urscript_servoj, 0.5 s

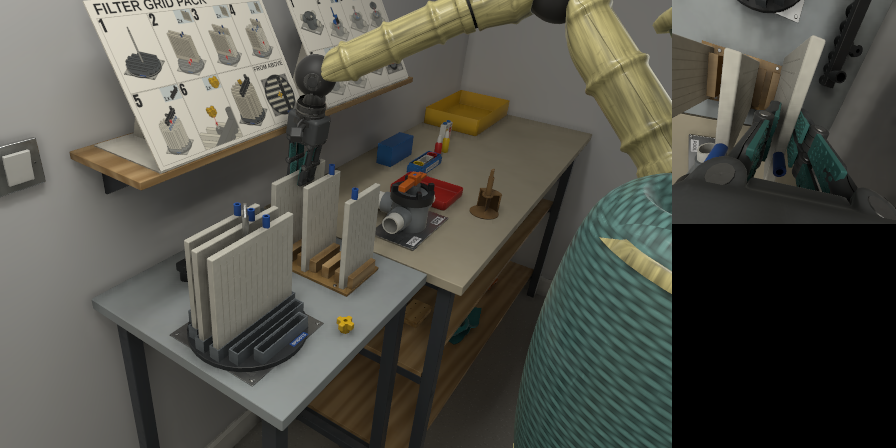R joints 135 6 37 86 -37 -55 118, 828 38 223, 13 4 -99, 95 28 14, 20. Torso joints 620. Camera -89 699 734, 66 -56 -49, -62 -78 6
servoj([2.3499, 0.0968, 0.6474, 1.4961, -0.6503, -0.9547, 2.0522])
rq_move(209)
set_torso([0.620])

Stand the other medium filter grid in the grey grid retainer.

servoj([2.3296, 0.0929, 0.6570, 1.4565, -0.6156, -1.0372, 2.0216])
